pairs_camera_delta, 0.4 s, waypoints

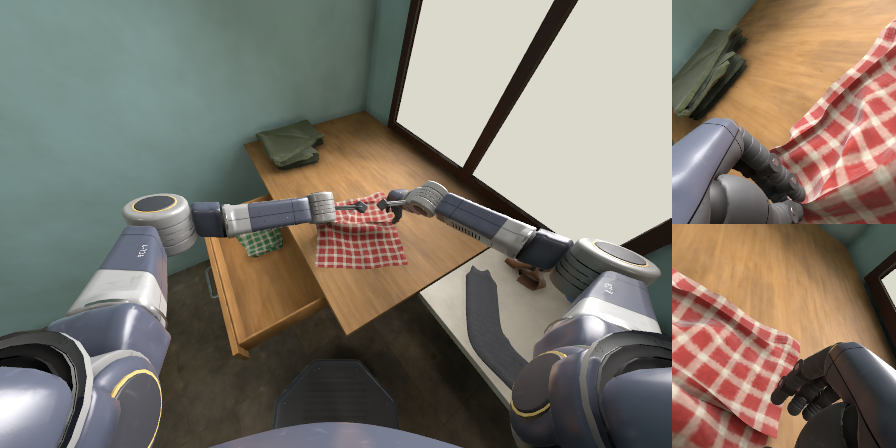R 193 -32 770, -1 57 82, -13 -81 57, 36, tips 14 20 124, 23 71 127, 3 71 126, -13 73 123, -28 74 110. L -27 -15 753, 0 56 83, 5 83 -56, 0, tips 14 -38 125, 23 -49 125, 6 -48 126, -10 -43 56, -22 -42 51. Base. Head 0 52. Camera 1407, 0 -61 -79

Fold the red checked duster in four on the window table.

R: position x=-7 y=+0 z=+8 rotation rx=-1.2 ry=+0.8 rz=+1.1 grip=+13 thumb thumb_x=+0 thumb_y=-6 thumb_z=+0 index index_x=-1 index_y=+8 index_z=-2 middle middle_x=+1 middle_y=+7 middle_z=-1 ring ring_x=+0 ring_y=+6 ring_z=-1 little little_x=+1 little_y=+7 little_z=-1 | L: position x=+0 y=+0 z=+0 rotation rx=-0.6 ry=+0.0 rz=+0.0 thumb thumb_x=+6 thumb_y=-40 thumb_z=-22 index index_x=-5 index_y=+17 index_z=-9 middle middle_x=-3 middle_y=+19 middle_z=-12 ring ring_x=-1 ring_y=+1 ring_z=+0 little little_x=+1 little_y=+1 little_z=+1 | base forward=-1 left=+0 turn_left=+0.1
